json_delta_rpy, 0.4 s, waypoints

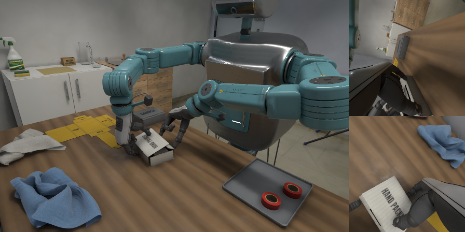R 553 -39 39, -69 -12 -72, 71 12 -70, 41, tips 15 8 125, 15 83 125, 6 44 73. L 466 -7 45, 50 -4 -86, 6 100 -2, 50, tips 15 -2 125, 15 -90 125, 6 -44 72. Base. Camera 848 495 408, -57 -71 -40, -79 62 3

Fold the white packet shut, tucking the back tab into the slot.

{"right": {"position": {"x": 0.0, "y": 0.0, "z": -0.3}, "grip": 0.41, "thumb": {"thumb_x": 0.0, "thumb_y": 0.4, "thumb_z": 0.0}, "index": {"index_x": 0.8, "index_y": 0.6, "index_z": -0.7}, "middle": {"middle_x": 0.0, "middle_y": 0.0, "middle_z": -0.1}}, "left": {"position": {"x": 1.4, "y": 0.2, "z": -1.1}, "rotation": {"roll": 0.1, "pitch": 0.0, "yaw": 0.1}, "thumb": {"thumb_x": -0.1, "thumb_y": -0.1, "thumb_z": -0.5}, "index": {"index_x": 0.0, "index_y": 0.8, "index_z": 0.1}, "middle": {"middle_x": 0.0, "middle_y": 0.0, "middle_z": -0.1}}}
